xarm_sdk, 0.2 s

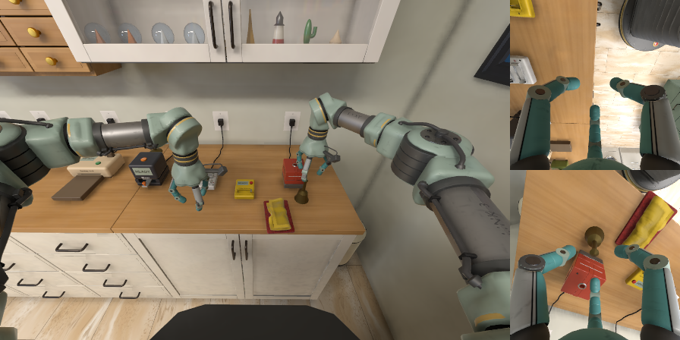R 649 -195 153, 0 0 -100, 0 100 0, 66, tips 0 -41 147, 36 21 146, -36 21 146. L 499 189 164, 0 6 -100, -84 -54 -3, 52, tips 0 34 146, 30 -17 146, -30 -17 146. Camera 114 1 592, 78 1 -63, 1 -100 0
right.set_servo_cartesian([648.8, -194.9, 152.6, -180.0, -0.1, 180.0])
right.set_gripper_position(395)
right.move_thumb(0.0, -40.8, 146.8)
right.move_index(35.6, 20.5, 146.4)
right.move_middle(-35.6, 20.5, 146.3)
left.set_servo_cartesian([498.8, 189.0, 164.5, -178.2, 3.2, -56.9])
left.set_gripper_position(313)
left.move_thumb(0.0, 33.9, 146.5)
left.move_index(29.6, -17.1, 146.4)
left.move_middle(-29.5, -17.4, 146.1)

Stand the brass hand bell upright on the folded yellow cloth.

right.set_servo_cartesian([649.9, -194.6, 144.8, -180.0, 0.3, 185.2])
right.set_gripper_position(397)
right.move_index(35.9, 20.7, 146.4)
right.move_middle(-35.9, 20.7, 146.4)
left.set_gripper_position(312)
left.move_thumb(0.0, 33.7, 146.5)
left.move_index(30.2, -17.5, 146.3)
left.move_middle(-30.0, -17.3, 145.9)
